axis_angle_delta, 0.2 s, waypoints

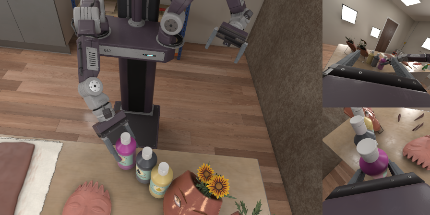R 667 58 88, 47 52 -72, 74 -67 0, 71. L 350 376 338, 91 -40 -9, -38 -91 15, 110. Camera 1074 141 836, -65 3 -76, -6 99 9

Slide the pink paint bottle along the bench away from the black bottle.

right position: 0.2 -2.8 0.4; rotation: 0.35 -0.90 -0.27 0.2; gripper: 6.0
left position: -0.1 -0.1 0.0; rotation: 0.55 -0.82 0.17 0.1
